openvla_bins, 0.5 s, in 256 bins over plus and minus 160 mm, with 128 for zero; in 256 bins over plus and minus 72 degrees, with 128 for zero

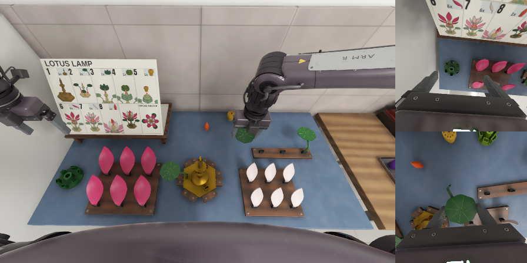R 180 14 601, 1 56 83, 100 5 -4, 72. L -473 -4 489, 0 58 81, 100 0 0, 110. Base. Head 0 54. Camera 627, 0 -58 -81

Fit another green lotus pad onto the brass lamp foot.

90 136 122 128 77 53 145 128 128 128 128 128 128 255 128 128 128 128 128
